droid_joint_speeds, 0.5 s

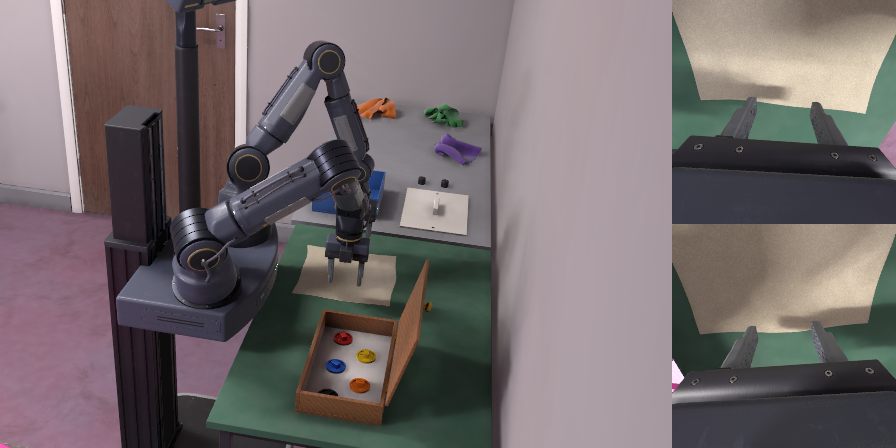R joints -28 66 24 97 -52 49 -6, 351 121 835, 0 0 -100, 100 4 0, 64. L joints 15 29 -13 123 -31 23 -86, 341 339 837, -1 0 -100, -100 -4 1, 64. Torso joints 535. Base. Camera 558 -1640 1968, -12 87 -48, 98 17 7

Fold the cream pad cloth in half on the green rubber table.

[-0.01, 0.09, -0.06, 0.00, -0.06, -0.09, 0.02, 0.41, 0.01, 0.14, -0.05, 0.00, -0.05, -0.17, 0.04, 0.41, 0.000, 0.000, 0.000, 0.000]
